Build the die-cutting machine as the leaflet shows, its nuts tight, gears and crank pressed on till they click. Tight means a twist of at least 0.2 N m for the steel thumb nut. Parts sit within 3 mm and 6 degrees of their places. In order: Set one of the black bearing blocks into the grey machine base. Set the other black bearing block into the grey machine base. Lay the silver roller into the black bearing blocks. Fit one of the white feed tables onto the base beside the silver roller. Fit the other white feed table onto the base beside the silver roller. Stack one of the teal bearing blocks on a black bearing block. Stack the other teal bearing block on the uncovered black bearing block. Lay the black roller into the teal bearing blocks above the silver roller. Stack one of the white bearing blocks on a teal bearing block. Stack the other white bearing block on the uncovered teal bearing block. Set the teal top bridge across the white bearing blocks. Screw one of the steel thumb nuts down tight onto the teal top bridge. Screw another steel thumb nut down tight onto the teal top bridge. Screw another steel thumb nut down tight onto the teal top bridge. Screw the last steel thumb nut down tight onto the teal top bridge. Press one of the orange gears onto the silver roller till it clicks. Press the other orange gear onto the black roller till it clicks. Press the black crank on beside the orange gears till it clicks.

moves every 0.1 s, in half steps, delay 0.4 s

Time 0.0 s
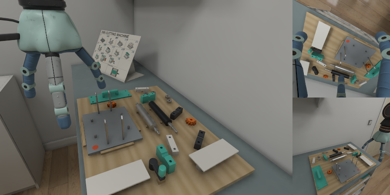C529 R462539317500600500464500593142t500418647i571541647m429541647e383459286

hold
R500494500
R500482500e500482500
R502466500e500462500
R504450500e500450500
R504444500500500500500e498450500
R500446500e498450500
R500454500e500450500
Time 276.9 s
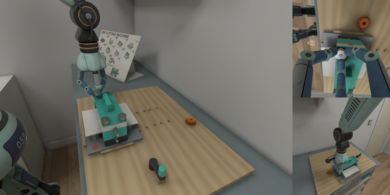C529 R455568378500600499600500500018t500482644i514508644m485508645e411436353

R498498500500578498500
R498498500500572500500t500515493i481489488
R500500500500570500500
R500500500500570500500
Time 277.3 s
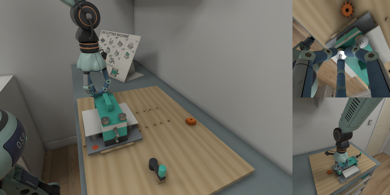C529 R455568378500600499567499426018t500482644i513508644m485508645e411436353

R500498500500570498500
R500500500500570498500
R500500500500570500500
R500500500500570500500
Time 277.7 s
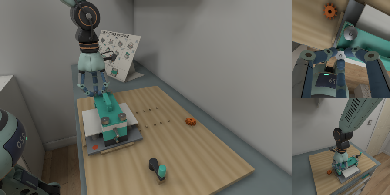C529 R455568378500600499520499402018t500482644i513508644m485508645e411436353

R500500500500568500500
R500498500500568500500i481488487
R500500500500566500500
R502500502500542498500
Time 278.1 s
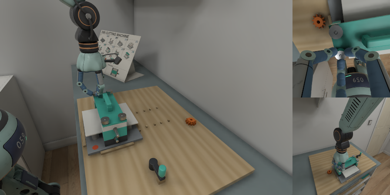C529 R455568378500600499474499403018t500482644i513508644m485508645e411436353

hold
hold
hold
hold
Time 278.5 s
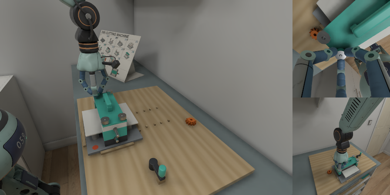C529 R455568378500600499428499431018t500482644i513508644m485508645e411436353

R502498500500496500500t500509496i488492493m512492493
R502498500500490500500t500502499i498498499m502499499
R502500500500480500500t500498500i501501500m499501500
R500500500500468500500
R500500500500436500500t500499500
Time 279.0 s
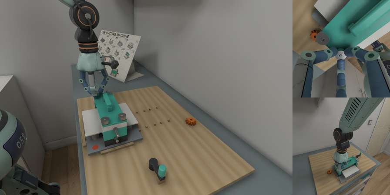C529 R455568378500600499426500433018t500483644i513508644m485508645e410436353

R500500502500406500500
R500500502500394502500
R500500500498390502500i500498500
R500500498500390500500
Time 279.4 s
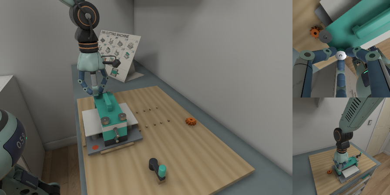C529 R455568378500600499441500419022t500480645i515510645m483509645e410436353

R500500500500390500500t500501500
R500500500500390500500t500502500i499498499
R500500500500390502500
R500500500500392502500t500502499
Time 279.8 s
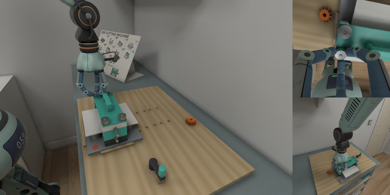C529 R455568378500600499505499400022t500480645i515510645m483509645e411436353

R500500500500398500500t500502499
R498500498500436500500i499498499
R498500498500478500500t500503499
R500500498500496500500
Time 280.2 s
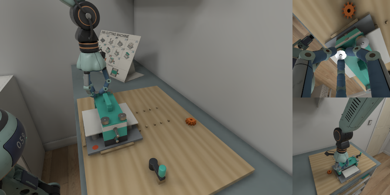C529 R455568378500600500577500436022t500481645i515510645m483509645e411436353

Ri498497499
hold
R500500500t500503498i497497498
Rt500498501i502500501m500500502
